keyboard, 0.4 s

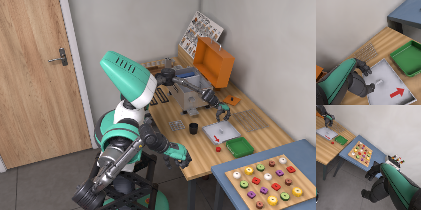R 39 866 809, 0 100 0, 97 0 22, 34, tips 15 22 125, 24 71 125, 7 71 125, -10 40 66, -21 39 59. L 349 1150 1438, -1 100 0, -93 -1 -38, 29, tips 15 -25 124, 23 -68 125, 6 -69 125, -10 -41 66, -21 -39 60. Base. Camera 1265, -2 58 81, 100 4 0

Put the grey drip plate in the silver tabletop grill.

L> f27
